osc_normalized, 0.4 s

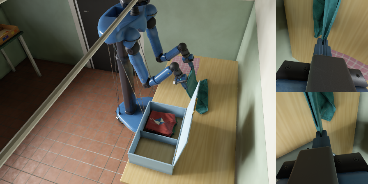R 525 -202 218, 49 0 -87, 87 0 49, 3. L 524 87 217, 48 -1 -88, -88 0 -48, 3. Base. Camera 683 -1527 1469, -29 65 -70, 93 35 -7

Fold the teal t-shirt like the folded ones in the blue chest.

[0.326, -0.006, 0.369, -0.006, -0.150, 0.003, 0.98, 0.329, 0.007, 0.373, -0.002, -0.152, 0.000, 0.98, 0.000, 0.000, 0.000]
